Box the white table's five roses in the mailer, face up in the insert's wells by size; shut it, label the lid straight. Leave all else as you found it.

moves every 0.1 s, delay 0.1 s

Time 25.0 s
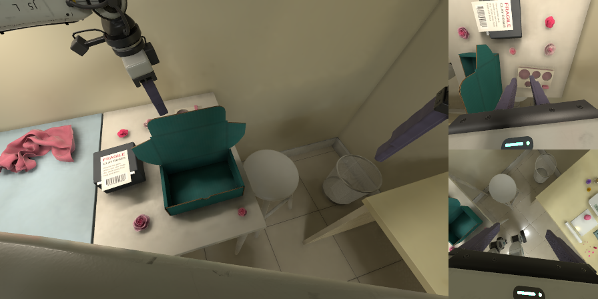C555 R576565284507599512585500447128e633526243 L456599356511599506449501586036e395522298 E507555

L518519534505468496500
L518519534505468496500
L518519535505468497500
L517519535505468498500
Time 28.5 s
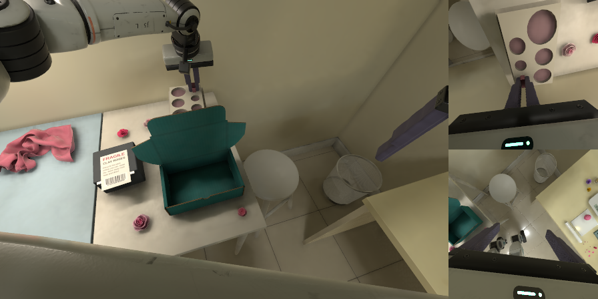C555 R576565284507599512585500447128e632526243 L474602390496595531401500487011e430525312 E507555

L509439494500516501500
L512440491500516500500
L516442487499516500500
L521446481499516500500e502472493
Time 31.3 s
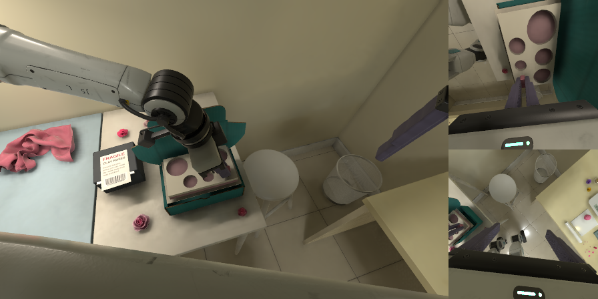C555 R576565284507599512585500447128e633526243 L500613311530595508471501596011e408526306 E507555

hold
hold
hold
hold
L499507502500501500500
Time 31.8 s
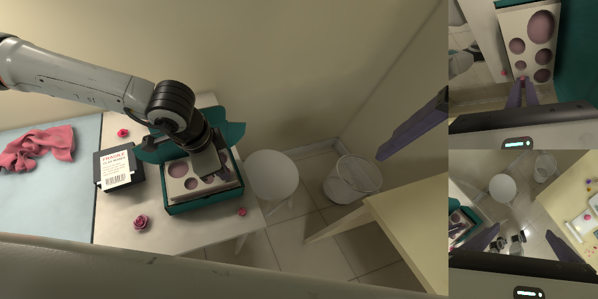C555 R576565284507599512585500447128e632526243 L500616312530595509471500596011e408529306 E507555

L498515503
L498521502
L499525501e504510503
L500527500
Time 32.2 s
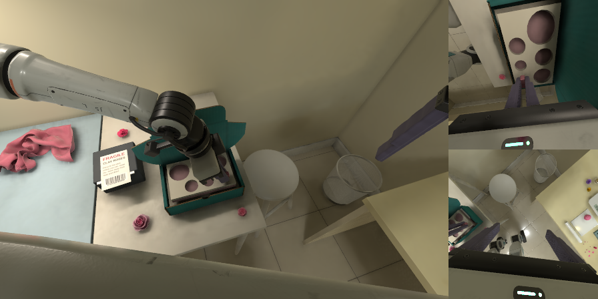C555 R576565285507599512585500447128e633526243 L499624312530595508472500596011e409533306 E507555

L500526500
L500520500
L500514500500500500512
L500507500
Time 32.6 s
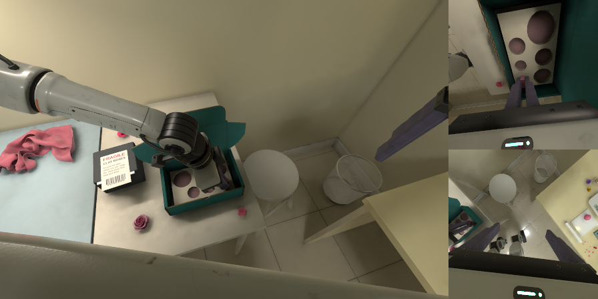C555 R576565284507599512585500447128e633526243 L499633312530595508472500596011e410538307 E507555

hold
hold
hold
hold
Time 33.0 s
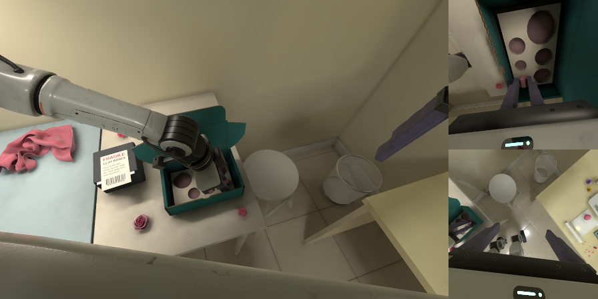C555 R576565284507599512585500447128e633526243 L499634313530595508472500596023e411539307 E507555

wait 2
L500486500500501500500
L501473499500502501516
L506471493499510506500
L512477484498519511500
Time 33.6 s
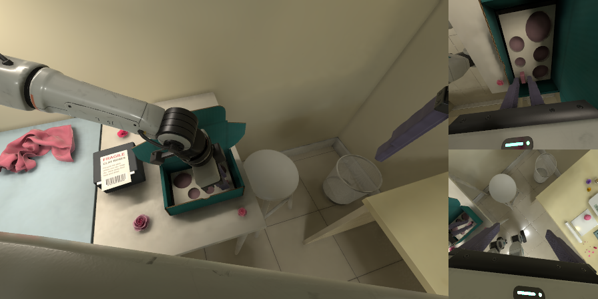C555 R576565285507599512585500447128e633526243 L500627312528596507475500597024e412533308 E507555

L515487472499525514500
L517496464500527515500e554486511
L518505466501527515500e563492507
L519512474502525514500
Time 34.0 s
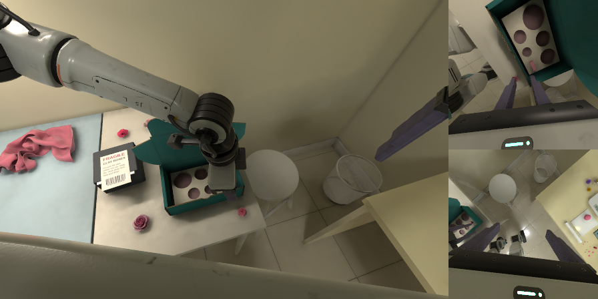C555 R576565285507599512585500447128e633526243 L506622301512599500508499600039e428528312 E507555

L515520486503520511500
L509523496503515507500
L504516500501508504500
L501505501500502501500
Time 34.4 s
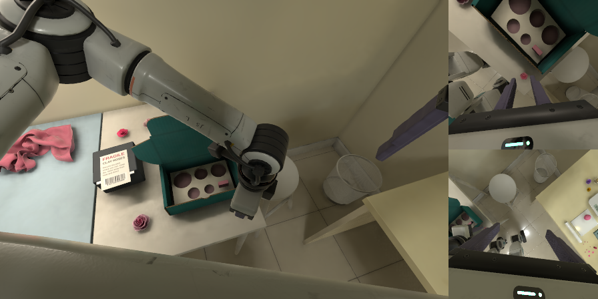C555 R576565284507599512585500447128e632526244 L512630294494600503540500591039e452531312 E507555

hold
L500500500
L500502500
L499514501
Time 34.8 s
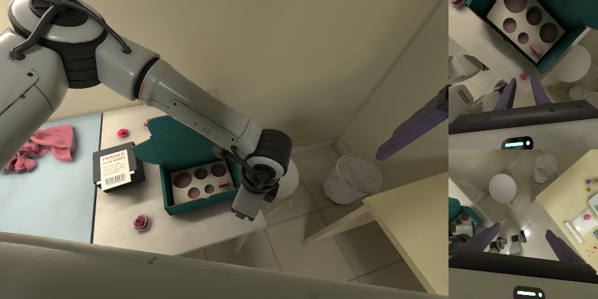C555 R576565285507599512585500447128e632526244 L512631294493600503541500591039e452531312 E507555

L499525501
L499524501
L500517500
L500509500
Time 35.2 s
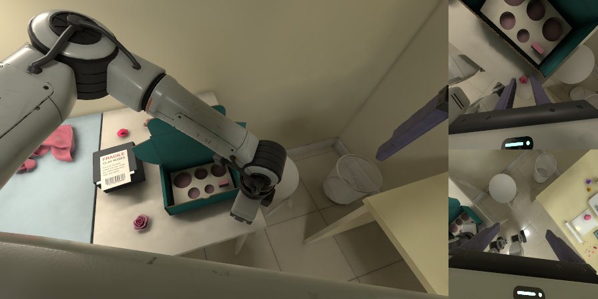C555 R576565284507599512585500447128e632526244 L512640295493600502541500591039e453537311 E507555

hold
hold
L500500500500500500497
hold
